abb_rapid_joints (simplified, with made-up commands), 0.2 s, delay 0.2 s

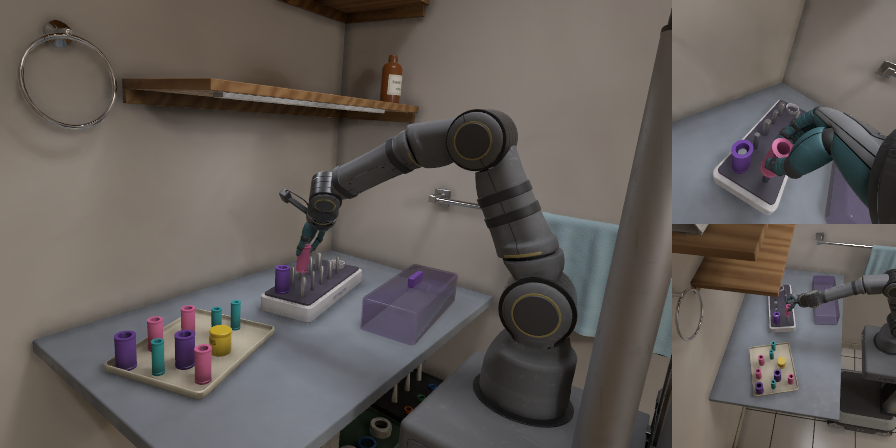R joints -11 19 -8 101 -51 39 123, 584 -48 168, 45 11 -89, 25 -97 0, 22, tips 13 20 105, 18 54 106, 3 56 105. Torso joints 532. Base. Camera -79 692 466, 60 -77 -23, -78 -62 6
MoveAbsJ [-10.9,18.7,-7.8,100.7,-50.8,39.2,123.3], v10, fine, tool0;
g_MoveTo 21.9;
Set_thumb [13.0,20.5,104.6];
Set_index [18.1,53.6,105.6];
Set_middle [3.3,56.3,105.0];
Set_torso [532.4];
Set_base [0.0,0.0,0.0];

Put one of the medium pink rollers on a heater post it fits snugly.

MoveAbsJ [-10.5,19.0,-8.3,100.9,-51.1,38.7,123.6], v10, fine, tool0;
g_MoveTo 6.6;
Set_thumb [14.0,30.4,102.7];
Set_index [17.7,47.0,104.1];
Set_middle [3.4,53.4,104.2];
Set_base [0.0,0.1,0.0];
